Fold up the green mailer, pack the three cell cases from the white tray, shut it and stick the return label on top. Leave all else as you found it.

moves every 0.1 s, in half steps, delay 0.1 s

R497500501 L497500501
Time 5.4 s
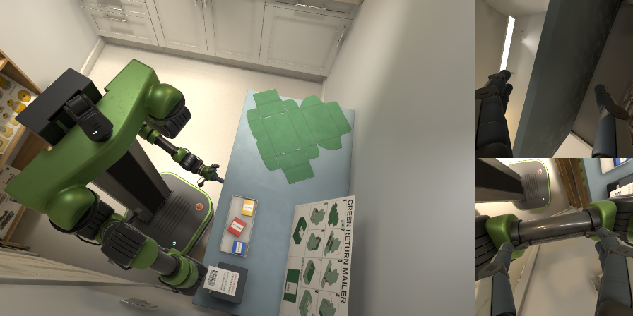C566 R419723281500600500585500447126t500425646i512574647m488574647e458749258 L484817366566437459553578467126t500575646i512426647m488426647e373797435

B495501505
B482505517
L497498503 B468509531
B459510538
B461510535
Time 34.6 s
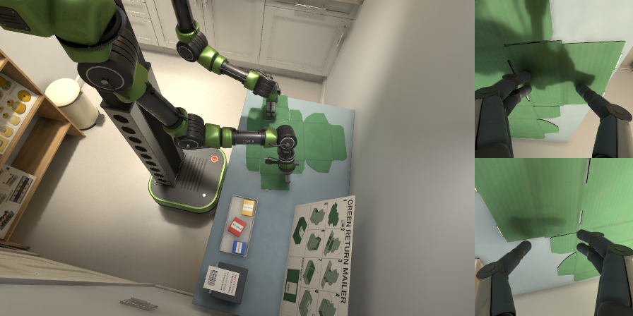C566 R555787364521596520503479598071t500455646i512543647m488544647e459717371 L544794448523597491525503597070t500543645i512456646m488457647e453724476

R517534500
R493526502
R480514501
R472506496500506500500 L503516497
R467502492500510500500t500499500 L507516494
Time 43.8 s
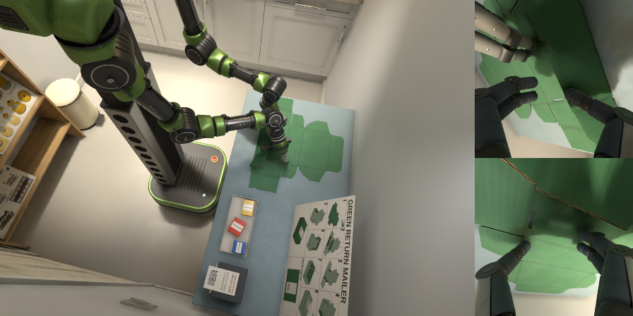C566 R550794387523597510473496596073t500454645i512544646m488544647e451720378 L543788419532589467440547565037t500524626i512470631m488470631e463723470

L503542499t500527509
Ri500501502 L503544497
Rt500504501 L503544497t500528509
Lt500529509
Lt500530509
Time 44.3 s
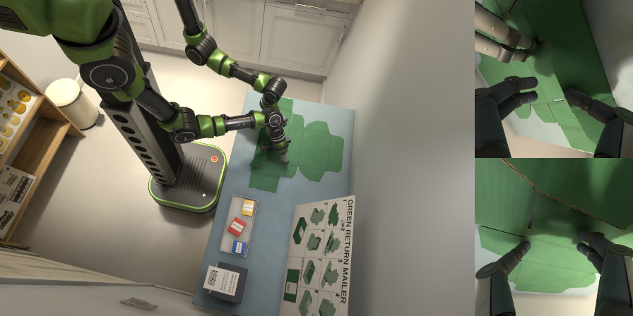C566 R549794387524597510473496596073t500454646i512543647m488544647e452720378 L543789419532589467440546565036t500523625i512470631m488470631e463723470

Rt500505500 Lt500531509
Ri500502501 Lt500531509
Rt500505500 Lt500531509
Lt500531509
Rt500505500i500502501 Lt500531509
L500538500t500531509
L501514503496504500500t500531509
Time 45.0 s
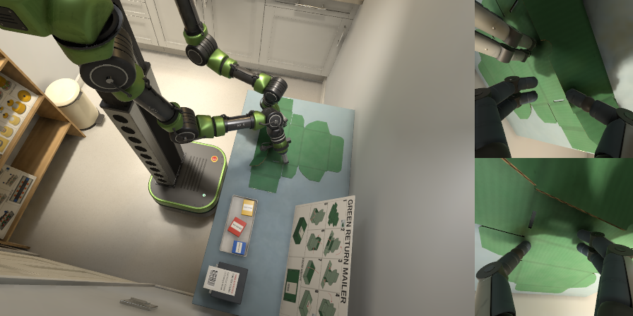C566 R549794387524597510473496596072t500455646i512544647m488544647e451720378 L543788419532589467440546565038t500525624i512470631m488470631e464723469

L496488505496506500500
Rt500505500 L472472511
L450464516
Ri500500501 L422472520t500511501
Rt500503500i500499501 L407486526497504497500t500504499
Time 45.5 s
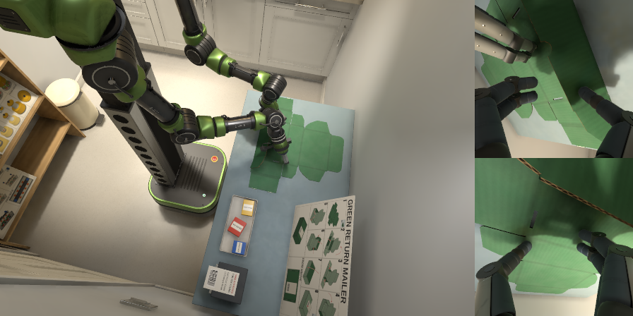C566 R550794387523597510473496596072t500456645i512546646m488544647e451720378 L540785420530589466440545566059t500546634i512470631m488470631e460723471

L421498529497512497500t500500498
Ri500499501 L448502530495522496500t500488496
Rt500503501 L474502529492530497500t500486496
Ri500499502 L486502531492534497500t500488496
L491502531493536495500t500493498
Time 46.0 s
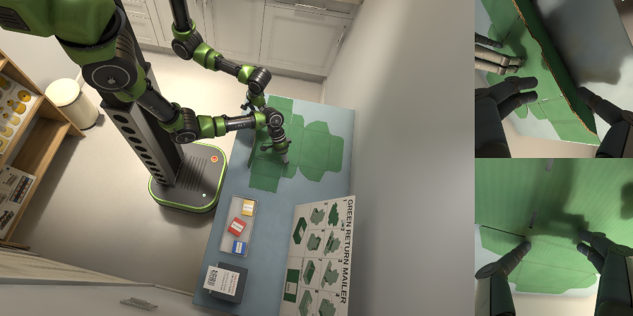C566 R550794387523597510473496596072t500455645i512545646m488544647e451720378 L527783425529587461448549570051t500538632i512470631m488470631e447724479

L489504530493536495500
L490502528493540495500
Ri500499501 L490504528494542498500
L490502526496544499500
L492502527496546499500
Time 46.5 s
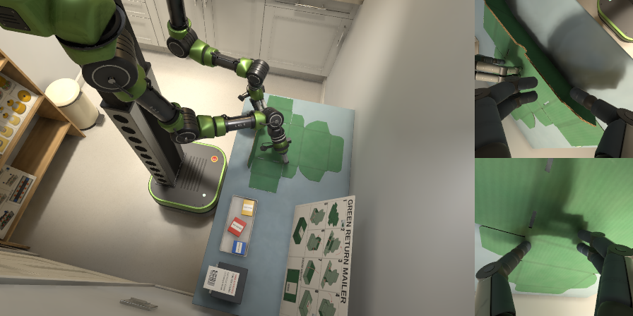C566 R550794387523597510473496596072t500455645i512544647m488544647e451720378 L525783430519585450469553579045t500532630i512470631m488470631e442724482

L492502527496546499500
L492504527496546499500
Ri500498502 L492508523496548499500
L490512516496548499500
L492514510497550501500
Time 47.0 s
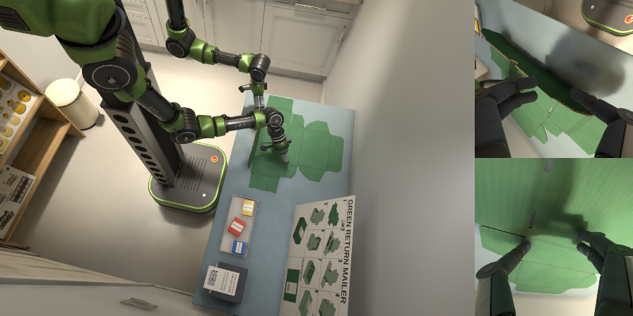C566 R550794387523597510473497596072t500455645i512544646m488544647e451720378 L522783435503583444495556583045t500532630i512470631m488470631e441724481

L493514508497548501500
L495510507497536501500
Ri500498501
L499504502500508500500
L500502500
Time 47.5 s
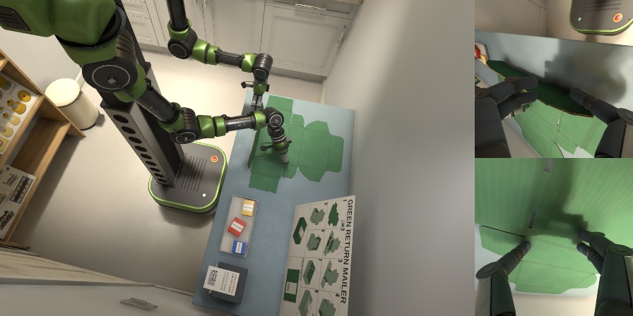C566 R550794387523597510473496596072t500455646i512544647m488544647e451720378 L521786437487582444518558580045t500532630i512470631m488470631e443724480

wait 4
L503502499
hold
L503502497
hold
hold
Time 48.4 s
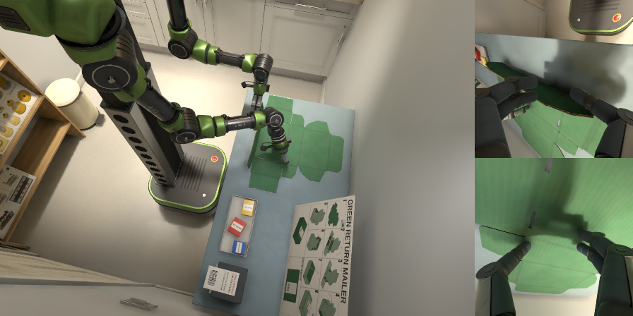C566 R550794387523597510473496596072t500455646i512544646m488544647e451720378 L521786437487582444519557580045t500532630i512470631m488470631e443724480

hold
L530498507
L556494510
Rt500504500 L580490497
L585490478
L570490455498500499500
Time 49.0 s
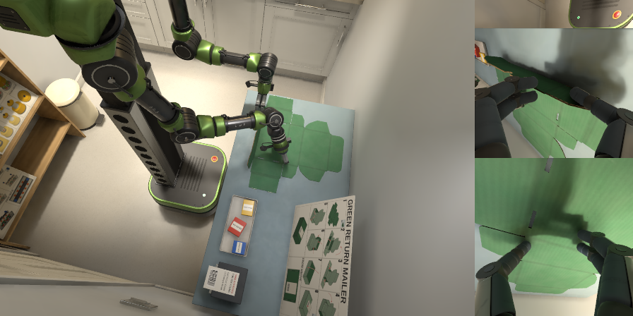C566 R550794387523597510473496596072t500455646i512544646m488544647e451720378 L527785438486582444519558580045t500532630i512470631m488470631e449724479

L549490443496500500500
L523492438486500503500
Ri500497502 L501492439476500506500t500498499
L483496443468500507500
L470500448465500508500
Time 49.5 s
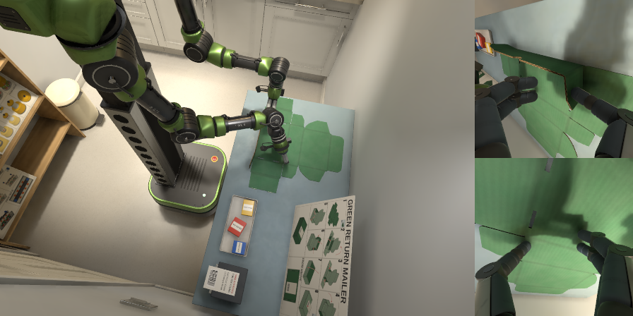C566 R550794387523597510473496596072t500455645i512544646m488544647e451720378 L536783428485578439518562576045t500532630i512470631m488470631e459724475

L460508458466500507500
L459514468470500506500t500498500
L463514480
Rt500504501 L476510489
L510498508504500500500
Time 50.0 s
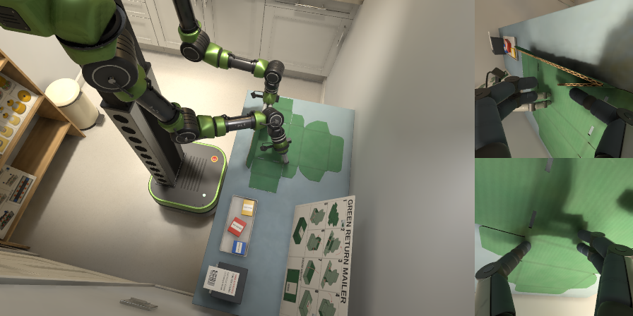C566 R550794387523597510473496596072t500455645i512544647m488544647e451720378 L529784419482563425515577561043t500530629i512470631m488470631e455724476

L541488528517500495500
L556486557530500494500t500501500
Ri500497501 L553490577537500492500
L537482584540500491500
L527476578540500491500
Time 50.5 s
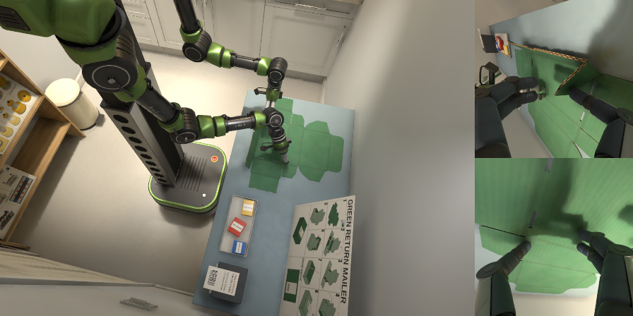C566 R550794387523597510473496596072t500455646i512544647m488544647e451720378 L534783426484571432517570569043t500530629i512470631m488470631e458724476

L544482555533500491500
L570498530528500493500
L596514512524500494500
Ri500497501 L605522505523500496500
L610524502523500496500
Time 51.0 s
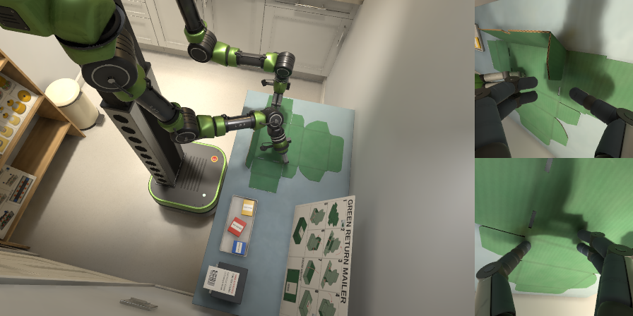C566 R550794387523597510473497596072t500455646i512544646m488544647e451720378 L545781437488585449520552583043t500530629i512470631m488470631e465723474

Rt500504500 L606524501521500495500
Ri500496501 L591530497519500494500
L572538495517500495500
L558546492515500495500
L552550491512498496500
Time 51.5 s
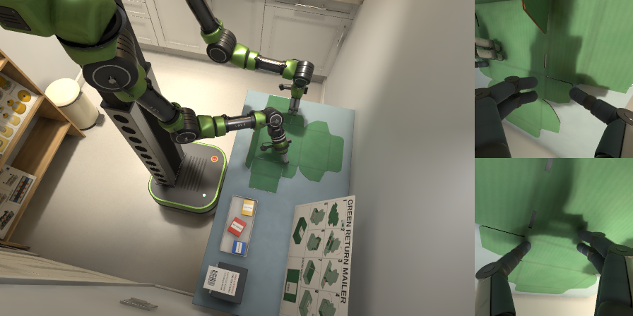C566 R550794387523597510473497596072t500455645i512544646m488544647e451720378 L564787437490592461522540589043t500530629i512470631m488470631e485716468

L535550492510498497500
L518546492
Ri500496502 L505532493503500499500
hold
L501506498
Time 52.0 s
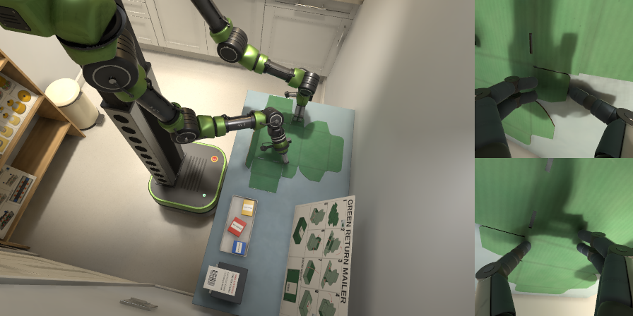C566 R550794387523597510473496596072t500455645i512545646m488544647e451720378 L571797436491594467522534591043t500530629i512470631m488470631e494711464

Lt500501501
Lt500502501
Ri500496502
hold
L498504493t500503502
L497504486
Ri500495501 L495504479
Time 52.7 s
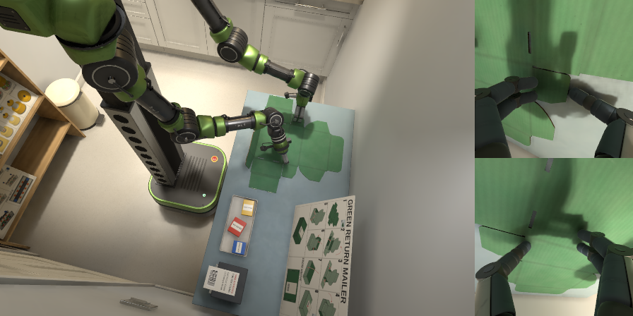C566 R550794387523597510473496596072t500455645i512544647m488544647e451720378 L571797435492594467522534591043t500530629i512470631m488470631e494711463

L491504478
L494506483
Rt500505501 L494504487
Ri500496501 L495500492
L495494492
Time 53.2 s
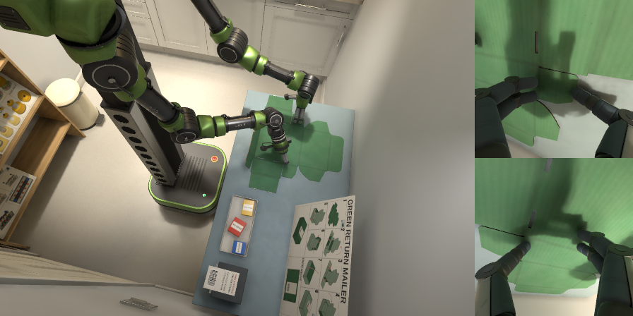C566 R550794387523597510473496596073t500454645i512544646m488544647e451720378 L571796433492594468522533592047t500534630i512470631m488470631e494711462

L494488493t500497501
L496484494
L496478492t500495500
L495470490t500493499
L495464483t500492498
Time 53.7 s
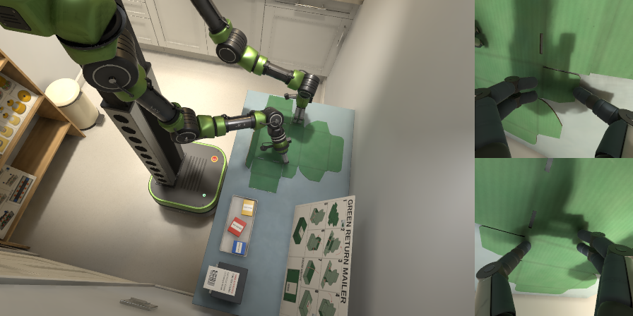C566 R550794387523597510473497596072t500455646i512544646m488544647e451720378 L570794432492594467522534592049t500536632i512470631m488470631e493712462

L494462476t500491497
Rt500506500 L491462467t500491497
L488464457t500490497
L487470448t500490497
L485478441497500501500
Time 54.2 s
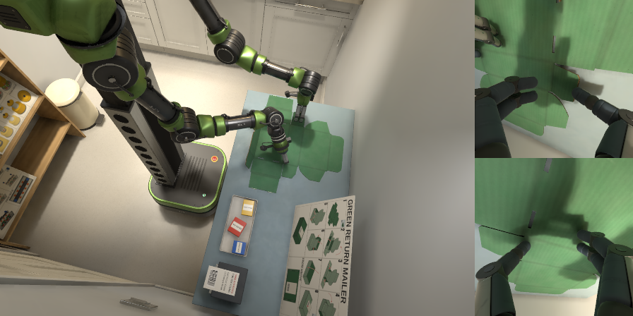C566 R550794387523597509473497596073t500454646i512544646m488544647e451720378 L570786429492594468522533592047t500534630i512470631m488470631e491712462

Ri500497502 L485490437495500502500t500493499
Rt500507500 L484498439490500503500t500498501
L486506446482500504500t500502503
L488508453474500507500t500505504
L489514460469500508500t500507505
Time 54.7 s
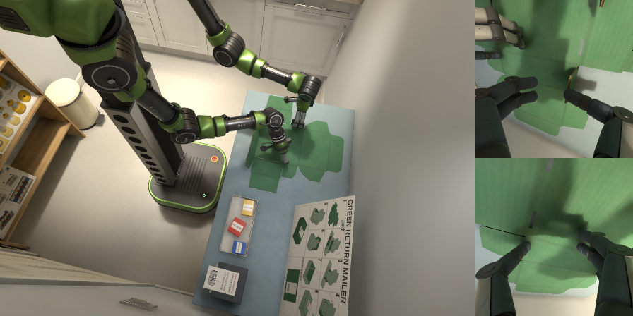C566 R550794387523597510473496596072t500456645i512545647m488544647e451720378 L567783418492593465521536591035t500522626i512470631m488470631e491712458

L492520465465500508500t500509505
L492530469462500510500t500511504
Rt500505501i500494502 L493538474460500509500t500509503
Ri500494501 L495540479460500509500t500506501
L496536488463500508500
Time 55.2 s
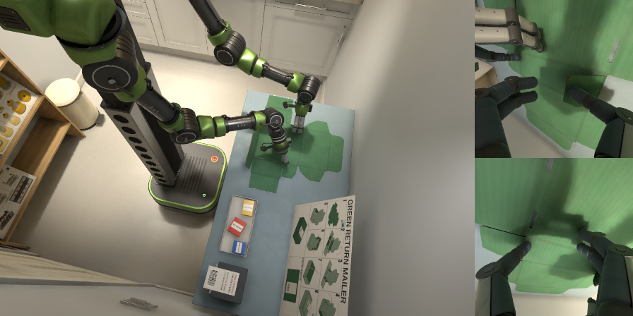C566 R550794387522597510473496596072t500456645i512545647m488544647e451720378 L565786410487582445519557580045t500532631i512470631m488470631e492712460

Rt500505501 L500508500483500505500t500502500
Ri500494501 L503476514507500498500t500501499
L508462535528500493500t500500499
Rt500505500 L512466554540500489500t500499499
L516486568545500489500t500498499
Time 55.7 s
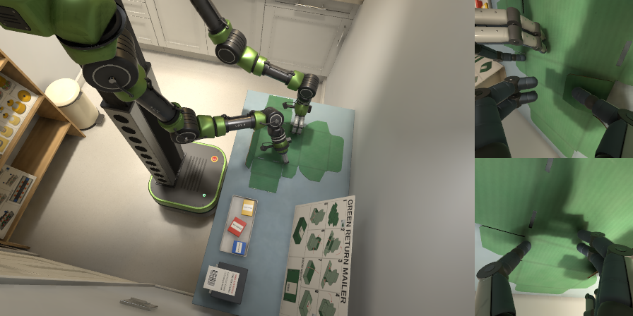C566 R550794387523597510473497596072t500455646i512544647m488544647e451720378 L565787411485578439518563575047t500534630i512470631m488470631e492712462

L515500576545500489500t500498499
L499490589537500492500t500498500
L482476602525500494500
L470478606t500499500
L462496603509500499500
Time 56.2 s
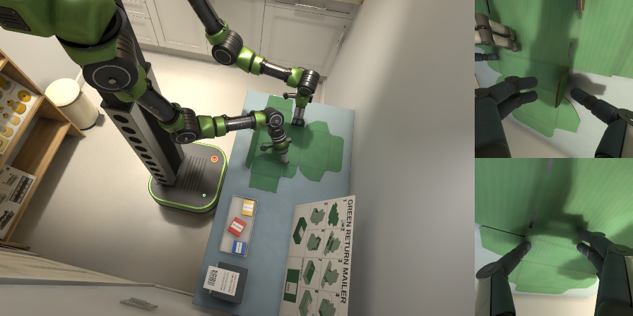C566 R550794387523597510473496596072t500455645i512545647m488544647e451720378 L566784427491592461522540589045t500532630i512470631m488470631e488714463

L463512599
Ri500494501 L465520596506500500500
L465522594
L464528593504500500500
Ri500493501 L466542588
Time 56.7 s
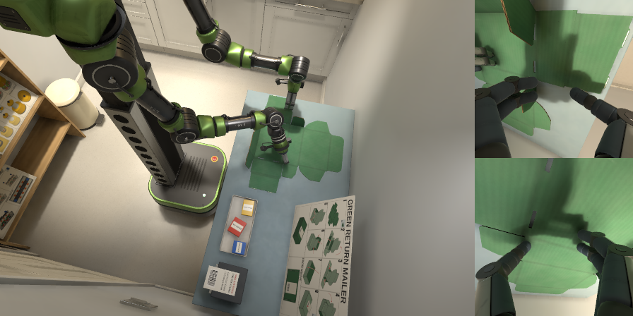C566 R550794387523597510473496596072t500455645i512544646m488544647e451720378 L559785447492593465522536591044t500531629i512470631m488470631e477720471

L468556580
L478562554
L486556527
L495538507
hold
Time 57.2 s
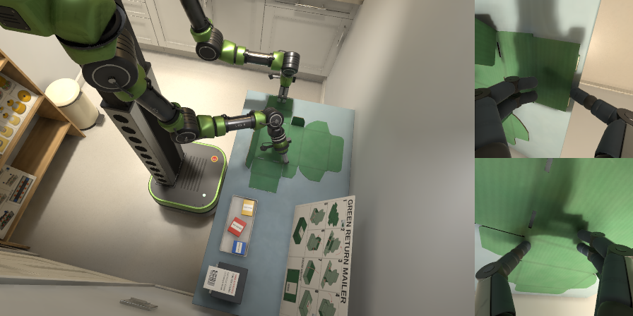C566 R550794387523597510473496596072t500455645i512544646m488544647e451720378 L554795460492594466522535591044t500531629i512470631m488470631e471722475

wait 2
Lt500501501
hold
L500504496
L499504491t500502502
L497504484
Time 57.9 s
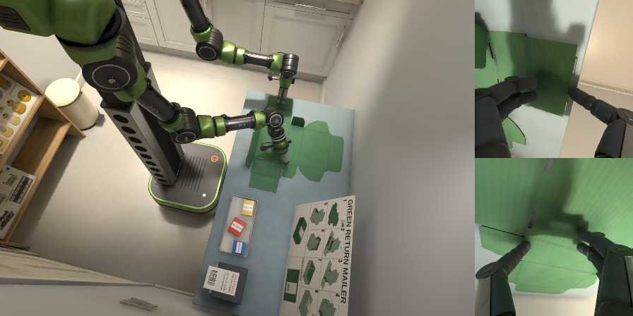C566 R550794387523597510473496596072t500455645i512544646m488544647e451720378 L554797461492594467522534591043t500530629i512470631m488470631e471722475

L497504480
L495504479t500502502
L495504483
hold
Rt500507501 L497500490
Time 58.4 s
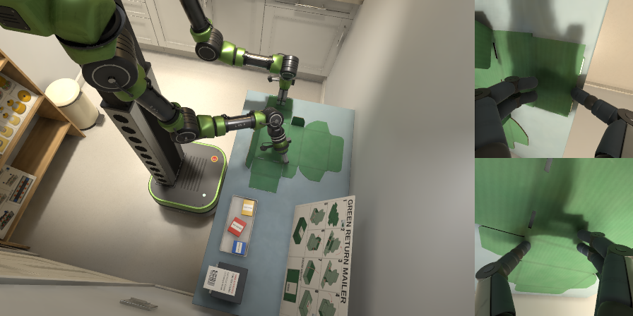C566 R550794387523597510473497596073t500454645i512544646m488544647e451720378 L553796458493594467522534592046t500533630i512470631m488470631e471722475

Ri500494502 L497494490
L497488490
Rt500507500 L499482491t500497500
L499474491
L498466489t500494499
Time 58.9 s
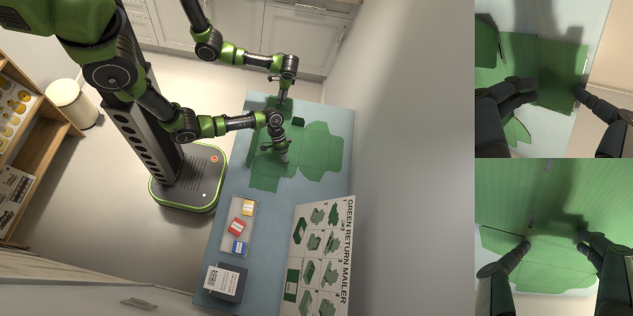C566 R550794387523597510473497596072t500455646i512544647m488544647e451720378 L553794458492594467522534591049t500536631i512470631m488470631e470722475

L496460482t500494498
Ri500494501 L494456475t500493498
L490454462t500492497
L488456451t500491497
L486462439t500490497
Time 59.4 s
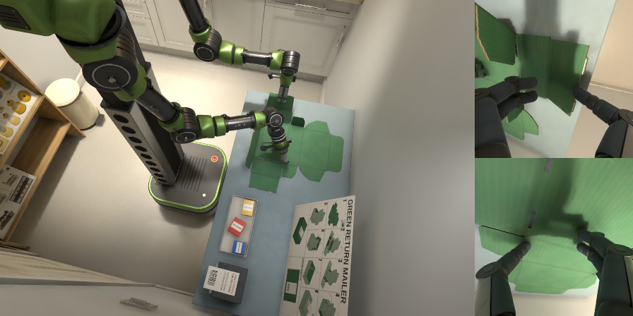C566 R550794387522597510473496596073t500454646i512544647m488544647e451720378 L552786455492594467522534592048t500535630i512470631m488470631e469722474

Rt500508500 L486472439
L495486479t500492499
L509504529493500502500
Rt500508500i500495501 L519532571490500503500t500499501
L522558585489500502500t500504502
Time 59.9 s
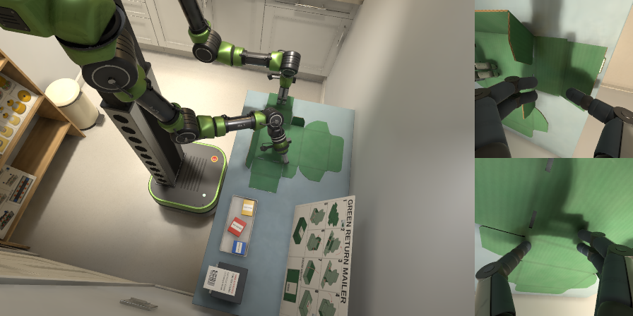C566 R550794387523597510473496596072t500456645i512545647m488544647e451720378 L551782451492594466522535591038t500525628i512470631m488470631e468722473

L516574568486500503500t500505502
Ri500493501 L507576539484500503500t500505501
L497556497486500503500
L491532460
L486514435496500500500
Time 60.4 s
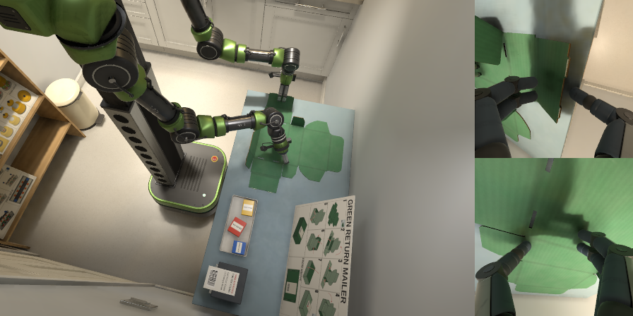C566 R550794387523597510473496596072t500455645i512545646m488544647e451720378 L553794460489590457521544587044t500530629i512470631m488470631e471721476

L484504428
Rt500506501i500493502 L487490444
L492474463503500499500
Ri500492502 L494454475500500500500
L493438474496500500500
